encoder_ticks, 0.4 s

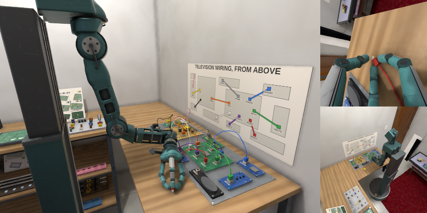R joints 10 4 73 -88 -106 -76, 302 -254 820, -34 -71 -62, 27 55 -79, 23, tips 0 -20 153, 17 10 152, -17 10 153. Torso joints 709. Base. Camera 53 -727 1294, 39 87 -28, 90 -42 -5
2160,2091,2880,1051,841,1188,23,0,-20,153,17,10,152,-17,10,153,709,0,0,2048

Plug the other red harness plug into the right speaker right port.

2163,2091,2876,1052,846,1191,18,0,-16,153,14,8,152,-13,8,152,709,0,0,2048
